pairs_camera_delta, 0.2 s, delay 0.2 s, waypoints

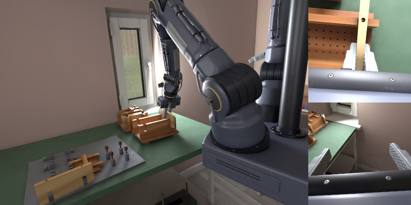R 547 -239 926, -72 27 64, 56 -31 76, 110. L 65 73 892, -10 84 53, 90 -15 41, 11. Base. Camera 376, -8 -97 -24

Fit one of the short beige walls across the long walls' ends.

R: position x=+0 y=+1 z=+1 | L: position x=+0 y=+10 z=+1 rotation rx=-0.7 ry=+0.2 rz=-0.7 grip=-11 | base forward=+0 left=+0 turn_left=+0.0
